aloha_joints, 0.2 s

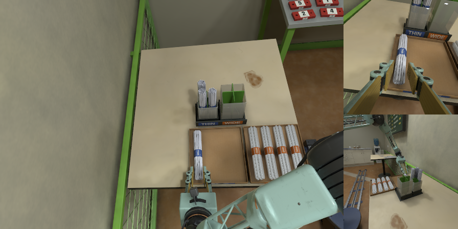R joints -19 68 80 -54 67 -33, 890 29 65, 0 -79 -62, -100 -1 0, 38. Torso joints 167. Camera 856 324 1070, 13 -49 -86, -99 -2 -13
[-0.330, 1.184, 1.396, -0.942, 1.172, -0.581, 0.22, 0.167]

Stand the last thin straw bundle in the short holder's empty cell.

[-0.330, 1.205, 1.387, -0.947, 1.164, -0.570, 0.22, 0.167]
